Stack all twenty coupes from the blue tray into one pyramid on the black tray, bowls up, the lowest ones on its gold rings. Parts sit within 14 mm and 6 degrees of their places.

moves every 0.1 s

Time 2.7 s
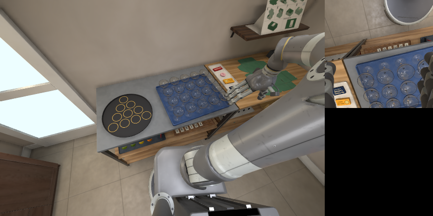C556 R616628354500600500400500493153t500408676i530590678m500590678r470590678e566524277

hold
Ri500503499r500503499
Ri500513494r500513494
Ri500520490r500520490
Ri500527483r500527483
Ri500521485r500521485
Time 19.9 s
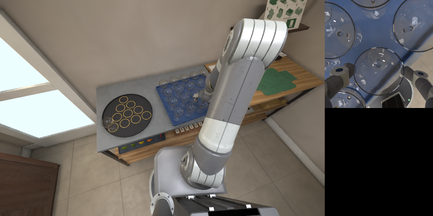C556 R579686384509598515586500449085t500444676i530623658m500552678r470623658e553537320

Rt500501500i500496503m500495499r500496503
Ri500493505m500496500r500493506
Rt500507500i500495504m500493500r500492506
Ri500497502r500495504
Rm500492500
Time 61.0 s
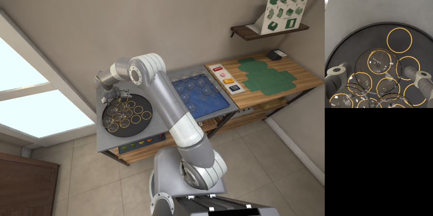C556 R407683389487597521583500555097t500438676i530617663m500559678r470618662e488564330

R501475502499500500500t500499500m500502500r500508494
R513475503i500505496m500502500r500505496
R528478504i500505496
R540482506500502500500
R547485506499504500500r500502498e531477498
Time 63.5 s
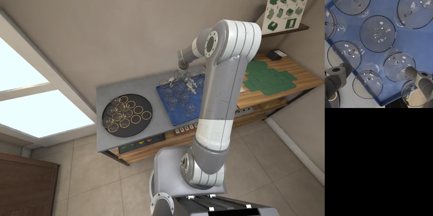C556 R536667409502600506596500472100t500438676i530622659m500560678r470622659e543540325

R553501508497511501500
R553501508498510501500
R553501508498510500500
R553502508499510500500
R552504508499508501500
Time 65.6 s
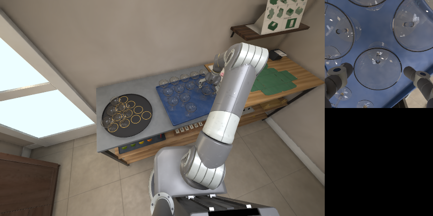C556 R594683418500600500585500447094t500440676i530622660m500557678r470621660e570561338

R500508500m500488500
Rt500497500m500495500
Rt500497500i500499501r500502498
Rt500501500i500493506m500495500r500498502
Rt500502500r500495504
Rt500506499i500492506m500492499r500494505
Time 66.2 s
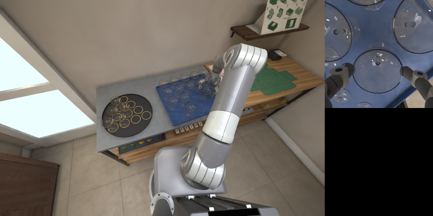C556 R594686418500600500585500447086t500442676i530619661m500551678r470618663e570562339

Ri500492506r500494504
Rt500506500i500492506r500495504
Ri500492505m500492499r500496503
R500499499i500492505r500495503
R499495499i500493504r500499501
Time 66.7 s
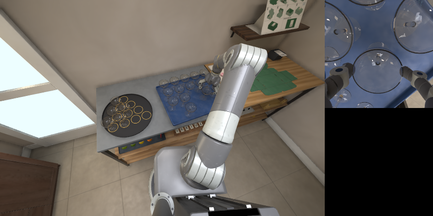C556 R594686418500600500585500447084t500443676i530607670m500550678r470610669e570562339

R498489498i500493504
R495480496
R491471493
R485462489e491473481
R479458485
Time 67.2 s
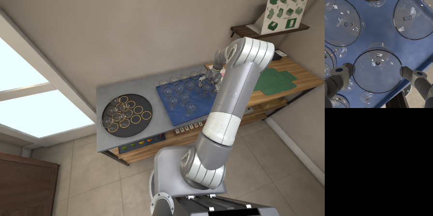C556 R590673415500600500585500447084t500443676i530601674m500550678r470610669e567553333

R475458483
R470459484499499500500
R464463486
R459468489499499500500
R453476493499498500500
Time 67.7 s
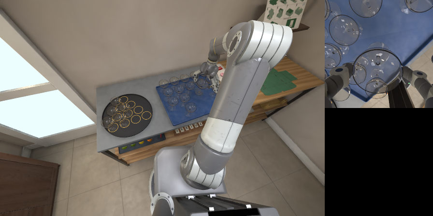C556 R572653407500600501585500448084t500443676i530601674m500550678r470610669e556538320

R449483495
R448489497
R448493498500498501500e486495495
R447496498e487497497
R446498498500499500500e485499500
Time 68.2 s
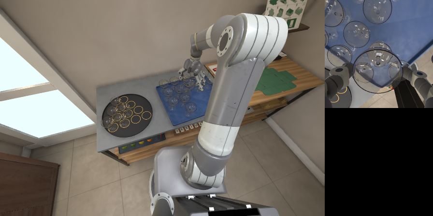C556 R544647405500600500587500450084t500443676i530601674m500550678r470610669e546534316

R446499499500498500500
R446500499
R447501499500498501500
R447502500
R447504500500499500500
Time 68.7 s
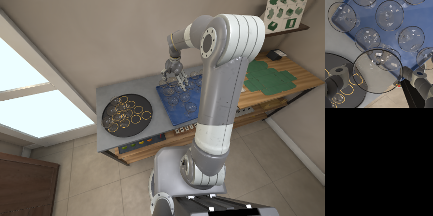C556 R514647404500600500588500453084t500443676i530601674m500550678r470610669e536535318

R446505499500498500500
R446506499
R447508499500499501500
R449512500500498501500
R449515500e481515515
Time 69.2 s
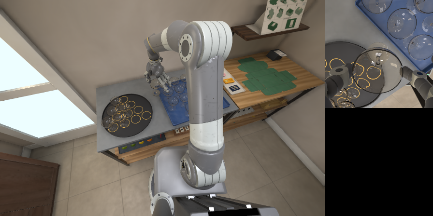C556 R485652403500600500589500455084t500443676i530601674m500550678r470610669e525540323

R449517500e479517515
R451518500501499500500e476518514
R451519499
R451520499500498501500
R452522499
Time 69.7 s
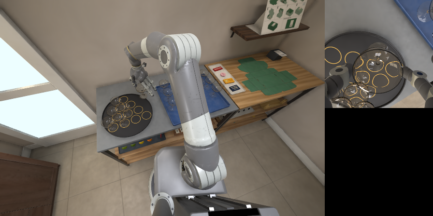C556 R457662403500600499590499457084t500443676i530601674m500550678r470610669e511551331

R453524498
R455525497
R459525496
R468523496501499501500
R477520496e486516504
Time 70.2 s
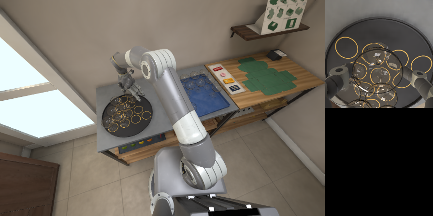C556 R435676400500600499591499458084t500443676i530601674m500550678r470610669e496565336

R486514496e492510503
R492509497e496506502
R496504498e498502501
hold
hold
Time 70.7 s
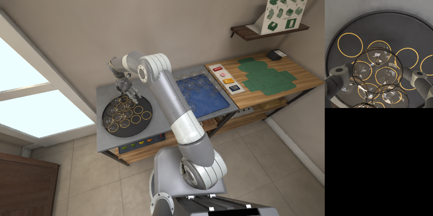C556 R430681399500600500591500459084t500443676i530601674m500550678r470610669e493569336

hold
hold
R499506498
R497513495
R498513496500500499500
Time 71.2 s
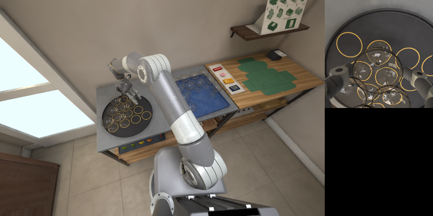C556 R429684398499600500591500459084t500443676i530601674m500550678r470610669e492570337

R499507499t500504500m500494500r500501499
R500501500501500500500t500501500m500498500r500501500
R501500499502500500500t500499500m500501500
Rt500498500m500502500r500501499
Rt500497500m500503500r500501500
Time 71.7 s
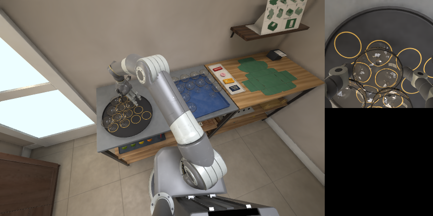C556 R429686398500600501591500459087t500442676i530601674m500552678r470610669e491570336

Rt500495500m500504500r500498502
R500499501t500495500i500512493m500507500r500507495
R500495502t500498500i500516490
R501490503i500516489
R501481503t500501500i500513490r500506495
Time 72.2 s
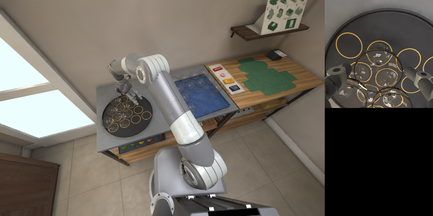C556 R429684399500600502591500459098t500438676i530615665m500559678r470616664e492569336

R503475502t500499500i500509493m500502500r500506495
R514475502i500506495m500502500
R527478503500500499500r500505496e520480497
R540482506500499499500r500504496
R548486507500497500500i500503497
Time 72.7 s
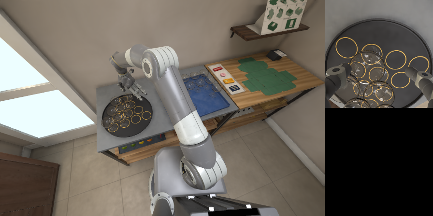C556 R437672400501600502591500459100t500437676i530622659m500560678r470622660e500560334

R553490506501495500500r500504497
R553493506501494499500r500503497
R553495507501494499500r500503497
R553497508502493499500
R554498507502492499500e529487496
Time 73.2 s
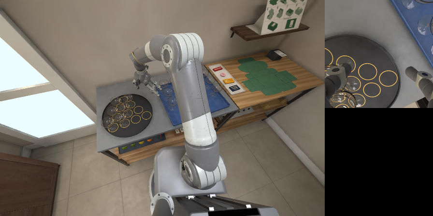C556 R466668404501600505595501469100t500437676i530622659m500560678r470624657e516548331

R554498506502492499500e530489496
R553499507502492499500e528490495
R553499507502491499500e526491495
R553499507502490499500e526492495
R554499507502490499500e527494494
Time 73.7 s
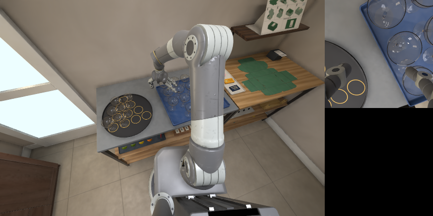C556 R495667409501600509599501485100t500437676i530622659m500560678r470624657e532543328

R554500507503491499500e527495495
R554500507503491499500e528495495
R553499507503490500500
R553500507502490500500
R554500507502490500500
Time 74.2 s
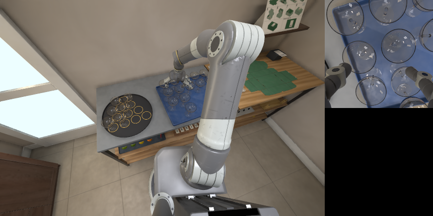C556 R524667413499599514600500505100t500437676i530622659m500560678r470624657e547541326

R554500507503490500500
R554500507503490500500
R554500507503490500500
R553500507503490500500e535508495
R554500507502491501500
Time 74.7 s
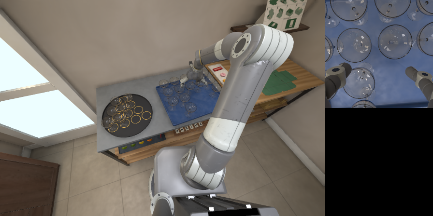C556 R557667418495598519597500526100t500437676i530622659m500560678r470624657e565543324

R554500507502492501500
R554500508503492501500
R553501508502492500500
R554502508502492500500
R553504507502493501500
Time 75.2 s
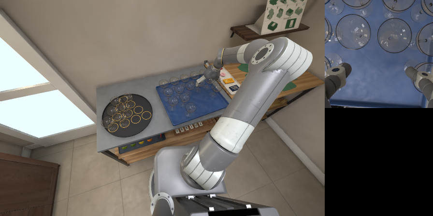C556 R586668423490597521591500541100t500437676i530622659m500560678r470624657e582551323

R553505507502494501500e532524499
R551508507502496500500
R549510507501497500500
R539512506
R529512504
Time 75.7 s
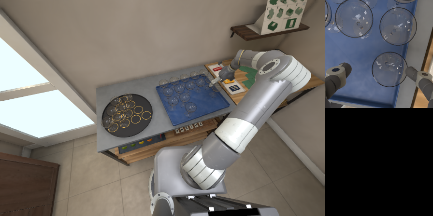C556 R612672427487597522587501549100t500437676i530622659m500560678r470624657e596565325

R519510502
R512506502
R505503501
hold
hold
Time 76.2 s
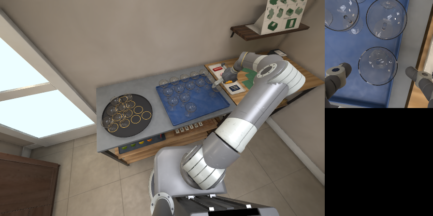C556 R619676428487597522588500548100t500437676i530622659m500560678r470624657e598569326

hold
R500500500
R500508500t500502500i500502498m500496500r500499501
R500520500t500505500i500499501m500492500r500494505
R500526501t500507500i500502498m500493500r500501500
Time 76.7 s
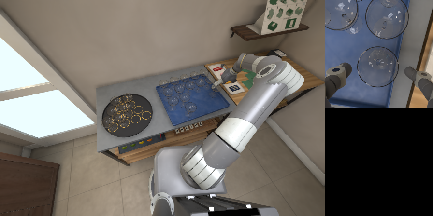C556 R619679428488597522588500548095t500439676i530622660m500557678r470623658e598571327

R500522501t500511500i500503497m500488500
R500512500m500490500
Rt500495500m500499500
R500502499t500497500i500502498m500496500r500499501
Rt500501500i500499501m500492500r500493506
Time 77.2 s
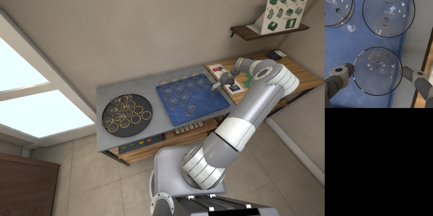C556 R619686428488597523588500548086t500442676i530621660m500551678r470624657e599574328

Ri500495504
Rt500505500i500494505m500492499r500492506
Rt500506500i500494505m500492499r500492506
Ri500495504r500492506
Rr500492505
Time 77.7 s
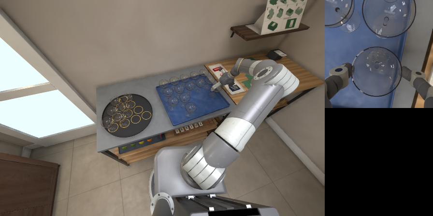C556 R619686428487597522588500548083t500442676i530613667m500548678r470613666e599574328

Rr500492505
R499497500r500492505
R498493499r500493504
R496485496
R492477493e498482488
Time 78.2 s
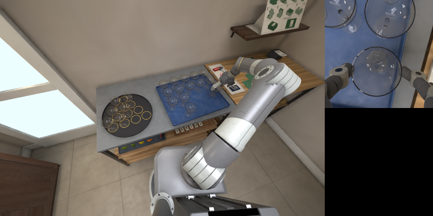C556 R618684427488597523588500548083t500442676i530612668m500548678r470602673e598572327

R486469489500499500500
R479463484500498500500
R471462480500497500500
R465466478500496500500
R460471478499495501500
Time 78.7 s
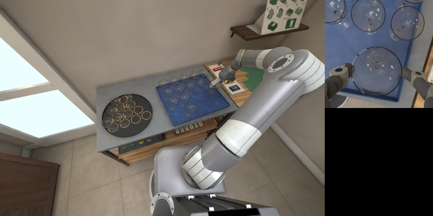C556 R605665418487596523586499552083t500442676i530612668m500548678r470601673e592554316

R457475479499494501500
R455479480499494501500
R453481480499494501500e482477482
R452483481499493501500e482480483
R452486481499492501500e480481485
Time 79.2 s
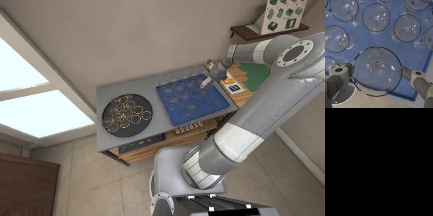C556 R580653406485597521579499561083t500442676i530612668m500548678r470601673e581539306

R451488481499492500500e480483486
R449490482500492500500
R450493482500492501500
R450495482499492501500
R450497482499492501500
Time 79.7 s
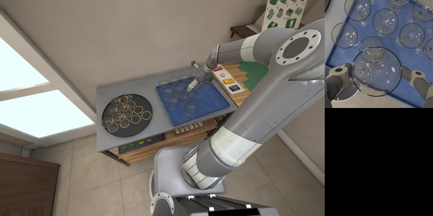C556 R553649396482597518569499572083t500442676i530612668m500548678r470601673e569531299

R449498482500492501500
R450498482500492500500
R449498482499492500500e485495496
R449500483499492501500
R450502483500492501500
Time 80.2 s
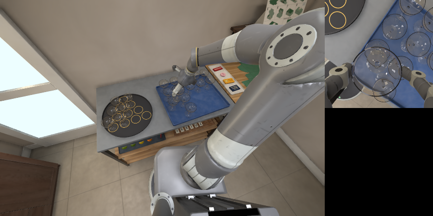C556 R525648386479597515558500582083t500442676i530612668m500548678r470601673e560527295

R450503483500492501500
R449504483500492500500
R450508483500492500500
R451512484500493501500
R452515484499493501500
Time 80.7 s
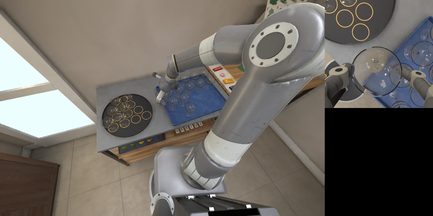C556 R498652376477597512545500589083t500442676i530612668m500548678r470601673e552526298

R452517485500493501500e491507522
R452519485500494501500e489508524
R453521484500494500500e484510524
R454522485500494500500
R454523486500495501500
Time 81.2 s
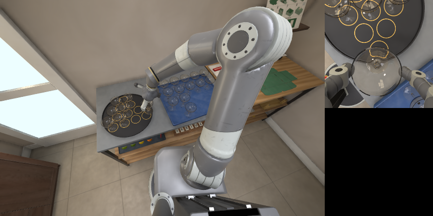C556 R472663367476597508534500594083t500442676i530612668m500548678r470601673e543531312

R456524487501496501500
R459526488501497500500
R465525490
R473523493
R482517496500500501500
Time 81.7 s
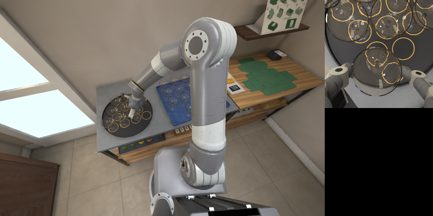C556 R452677361476597508530500596083t500442676i530612668m500548678r470601673e527538322

R489511498
R494505499
R498502499
hold
R501499500
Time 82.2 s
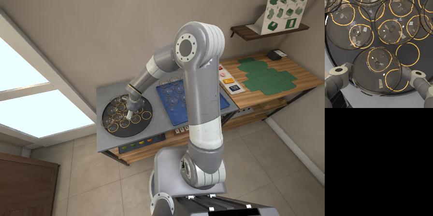C556 R448681360475597507530500596083t500442676i530612668m500548678r470601673e523540324

hold
hold
R498507501
R496514502
R496513502
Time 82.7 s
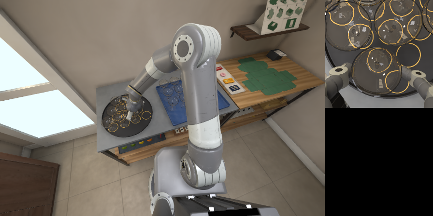C556 R447683361475597507529500596083t500442676i530612668m500548678r470601673e521542326

R498507501t500504500m500494500
R500502500500500499500t500501500m500498500
R501500500500500498500t500499500m500501500
R500500500t500498500m500502500
Rt500497500m500503500
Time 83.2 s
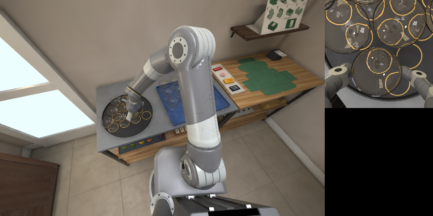C556 R447686361477597507529500596086t500441676i530612668m500549678r470601673e519543326

Rt500495500m500504500
R501499500t500495500i500506495m500509500r500512493
R502496499t500498500i500507495r500516490
R503490498t500501500i500505496r500516489
R503481498i500505496r500512490
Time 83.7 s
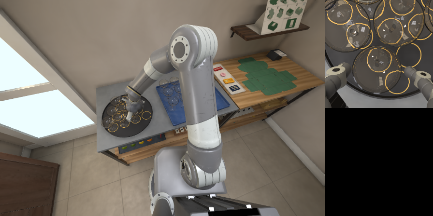C556 R447684361477597507530500596098t500437676i530616664m500558678r470615665e520542325

R504475500t500500499i500507494m500503500r500509493e516490491
R512474507t500499500i500507494
R523477515500501500500t500499500i500506495r500503498
R534481521499506500500
R541485525499512500500
